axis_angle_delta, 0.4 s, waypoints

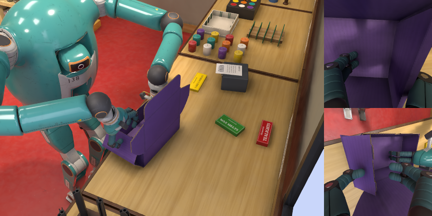R 481 -121 124, -2 45 -89, 0 89 45, 49, tips 0 -36 131, 12 30 131, -12 30 131. L 487 56 18, 4 -3 -100, 1 100 -3, 90, tips 0 54 146, 12 -53 146, -12 -53 147. Base. Camera 1012 -659 933, -43 59 -68, 82 58 -1

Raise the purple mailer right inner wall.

right position: -0.6 -5.7 2.1; rotation: -1.00 -0.04 0.00 9.5; gripper: 4.5; thumb: 0.0 0.4 -0.1; index: 0.0 0.0 0.0; middle: 0.0 0.0 0.0
left position: -0.1 0.3 -0.9; rotation: 1.00 0.03 -0.01 1.9; gripper: 7.5; thumb: 0.0 0.0 0.0; index: 0.0 0.8 0.1; middle: 0.0 0.0 0.0
base: 0.0 0.0 0.0
